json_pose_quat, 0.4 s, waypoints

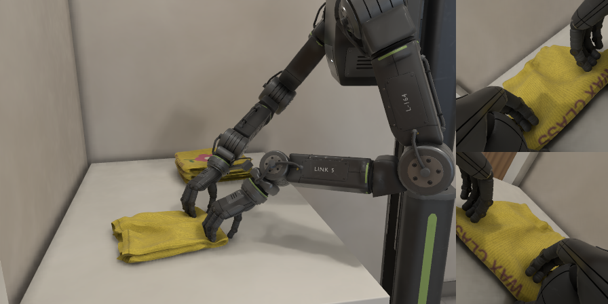R 437 78 17, 6 20 -98, 74 65 17, 32, tips 13 18 104, 18 62 105, 4 62 105, -11 62 102, -23 63 92. L 369 188 18, 20 -4 -98, -92 -35 -17, 31, tips 13 -17 104, 17 -61 105, 3 -61 105, -10 -62 103, -24 -64 91. Base. Camera 228 1048 464, 13 -95 -28, -99 -13 -2
{"right": {"position": [0.437, 0.078, 0.017], "rotation": [0.013, -0.405, -0.908, -0.102], "gripper": 0.032, "thumb": [0.013, 0.018, 0.104], "index": [0.018, 0.062, 0.105], "middle": [0.004, 0.062, 0.105], "ring": [-0.011, 0.062, 0.102], "little": [-0.023, 0.063, 0.092]}, "left": {"position": [0.369, 0.188, 0.018], "rotation": [0.040, -0.817, 0.568, -0.094], "gripper": 0.031, "thumb": [0.013, -0.017, 0.104], "index": [0.017, -0.061, 0.105], "middle": [0.003, -0.061, 0.105], "ring": [-0.010, -0.062, 0.103], "little": [-0.024, -0.064, 0.091]}, "base": [0.000, 0.000, 0.000]}

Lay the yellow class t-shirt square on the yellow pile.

{"right": {"position": [0.439, 0.078, 0.014], "rotation": [0.003, -0.407, -0.906, -0.118], "gripper": 0.021, "thumb": [0.013, 0.029, 0.102], "index": [0.018, 0.056, 0.104], "middle": [0.004, 0.057, 0.104], "ring": [-0.011, 0.055, 0.102], "little": [-0.023, 0.057, 0.092]}, "left": {"position": [0.371, 0.191, 0.014], "rotation": [0.054, -0.815, 0.568, -0.101], "gripper": 0.022, "thumb": [0.013, -0.022, 0.104], "index": [0.017, -0.058, 0.105], "middle": [0.003, -0.059, 0.105], "ring": [-0.010, -0.055, 0.103], "little": [-0.023, -0.057, 0.091]}, "base": [-0.001, 0.000, -0.001]}
